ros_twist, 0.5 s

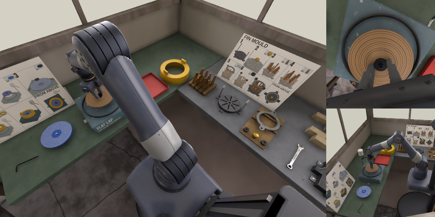R 594 48 137, 0 1 -100, 64 -77 0, 30. Base. Camera -4 107 714, 43 -37 -82, -65 -76 0

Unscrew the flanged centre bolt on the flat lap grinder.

twist: {linear: {x: 0.000, y: 0.000, z: 0.000}, angular: {x: -0.01, y: 0.00, z: 2.25}}
gripper: {position: 0.000}
cmd_vel: {linear: {x: 0.000, y: 0.000}, angular: {z: 0.000}}
